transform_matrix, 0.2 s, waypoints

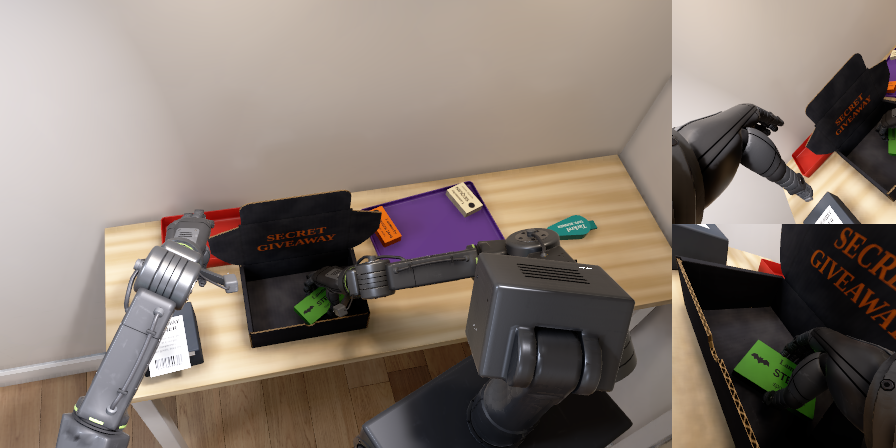R 498 -54 828, -4 21 -98, 98 19 0, 51, tips 13 8 104, 18 71 105, 3 72 105, -10 72 102, -23 75 92. L 533 154 1164, 17 -12 -98, -82 53 -21, 81, tips 13 10 103, 18 -89 104, 3 -90 105, -11 -90 102, -24 -88 86. Base. Camera -7 291 2054, 45 -33 -83, -54 -84 4
right matrix: -0.189 0.981 -0.042 0.498 0.959 0.193 0.205 -0.054 0.209 -0.001 -0.978 0.828; gripper: 0.051; thumb: 0.013 0.008 0.104; index: 0.018 0.071 0.105; middle: 0.003 0.072 0.105; ring: -0.010 0.072 0.102; little: -0.023 0.075 0.092
left matrix: -0.543 -0.821 0.175 0.533 -0.839 0.531 -0.115 0.154 0.002 -0.209 -0.978 1.164; gripper: 0.081; thumb: 0.013 0.010 0.103; index: 0.018 -0.089 0.104; middle: 0.003 -0.090 0.105; ring: -0.011 -0.090 0.102; little: -0.024 -0.088 0.086
base: 0.000 0.000 0.000

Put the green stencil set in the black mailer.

right matrix: -0.188 0.981 -0.039 0.497 0.960 0.192 0.205 -0.055 0.208 0.002 -0.978 0.823; gripper: 0.036; thumb: 0.013 0.026 0.102; index: 0.018 0.061 0.104; middle: 0.003 0.068 0.104; ring: -0.011 0.069 0.102; little: -0.024 0.075 0.092
left matrix: -0.543 -0.821 0.175 0.533 -0.839 0.531 -0.115 0.153 0.002 -0.209 -0.978 1.164
